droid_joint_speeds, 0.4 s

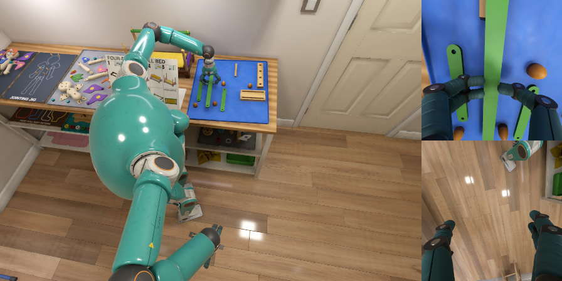R joints 65 134 -113 144 69 -36 -22, 112 -455 64, 1 1 -100, 64 77 1, 126, tips 0 -75 146, 12 74 147, -12 74 147. L joints 63 81 -72 97 -93 66 4, 437 410 33, 1 -1 -100, 90 -44 1, 18, tips 0 17 129, 12 -18 130, -12 -18 130. Torso joints 473. Base. Camera 128 -541 1024, 14 49 -86, 93 -36 -5

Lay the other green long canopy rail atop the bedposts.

[0.00, 0.02, 0.01, 0.01, 0.01, 0.00, -0.01, 0.00, 0.000, 0.000, 0.000, 0.000, 0.000, 0.000, 0.000, 0.000, 0.000, 0.35, 0.25, 0.10, -0.24, 0.38, 0.42, 0.23, 0.97, 0.000, 0.000, 0.000, 0.000, 0.000, 0.000, 0.000, 0.000, 0.000, -0.003, 0.000, 0.000, 0.000]
